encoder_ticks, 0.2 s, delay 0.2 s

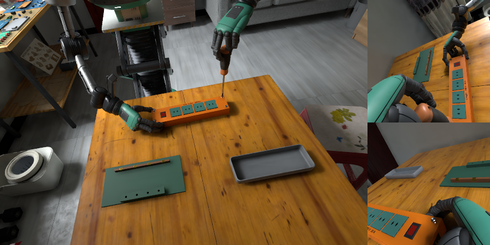R joints 15 13 -27 87 69 -41 4, 468 48 704, -20 81 -55, 97 24 0, 68, tips 15 6 124, 23 90 125, 6 88 125, -10 43 56, -22 42 51. L joints 115 94 -112 118 111 -53 -44, 425 311 902, 4 -1 -100, -53 85 -3, 24, tips 14 -27 124, 23 -65 125, 6 -67 126, -10 -43 56, -21 -38 54. Torso joints 218. Base. Camera 961 143 1237, -64 0 -77, 13 99 -10
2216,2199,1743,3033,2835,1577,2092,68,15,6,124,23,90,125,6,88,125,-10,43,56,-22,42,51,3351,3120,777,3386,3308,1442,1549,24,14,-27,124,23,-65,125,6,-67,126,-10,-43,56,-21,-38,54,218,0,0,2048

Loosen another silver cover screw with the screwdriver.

2217,2200,1743,3033,2835,1575,2094,53,18,36,121,23,74,125,6,72,122,-10,42,56,-21,41,51,3351,2894,742,3124,3570,1122,936,9,17,-54,115,22,-54,121,6,-52,120,-11,-43,55,-20,-38,54,218,0,0,2048
